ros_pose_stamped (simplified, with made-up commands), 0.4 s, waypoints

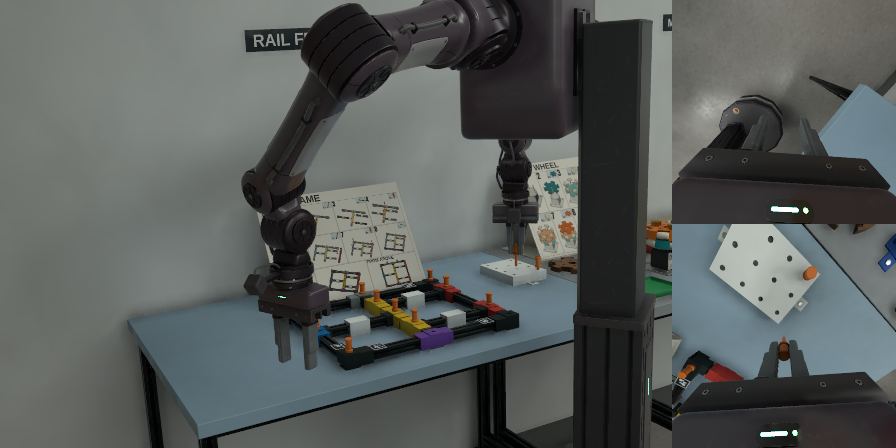R 213 -527 106, 0 0 -100, -99 -17 0, 15. L 300 394 152, 0 0 -100, 98 -17 0, 44. Base. Camera -315 1323 602, 48 -85 -21, -87 -48 -6
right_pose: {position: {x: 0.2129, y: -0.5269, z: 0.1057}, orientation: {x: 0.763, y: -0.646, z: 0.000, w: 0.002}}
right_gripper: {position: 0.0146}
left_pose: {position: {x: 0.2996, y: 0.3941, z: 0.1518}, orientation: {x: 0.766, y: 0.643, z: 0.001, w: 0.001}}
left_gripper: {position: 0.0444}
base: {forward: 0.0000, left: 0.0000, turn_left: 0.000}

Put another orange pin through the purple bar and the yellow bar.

right_pose: {position: {x: 0.2288, y: -0.3811, z: 0.1057}, orientation: {x: 0.763, y: -0.646, z: 0.000, w: 0.001}}
right_gripper: {position: 0.0000}
left_pose: {position: {x: 0.2999, y: 0.3942, z: 0.1517}, orientation: {x: 0.766, y: 0.643, z: 0.001, w: 0.002}}
base: {forward: 0.0001, left: 0.0000, turn_left: 0.000}
